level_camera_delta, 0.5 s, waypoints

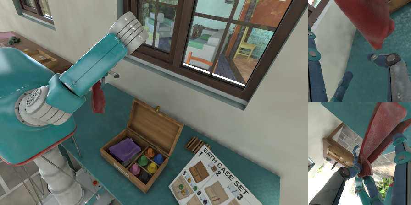R -297 450 784, -53 72 44, -67 -4 -74, 0, tips 0 -4 125, 76 0 122, 0 10 125, -75 0 122. L -469 607 868, 95 33 -1, -4 8 -100, 40, tips 0 27 123, 94 0 111, 0 -27 123, -94 0 111. Base. Camera 811, 6 61 79, 100 -10 0

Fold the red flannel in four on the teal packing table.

R501499499485530499499t500526480i500500500m500463470r500500500 L504507493499497493499t500500500i503500497m500500500r496500496 B500500500
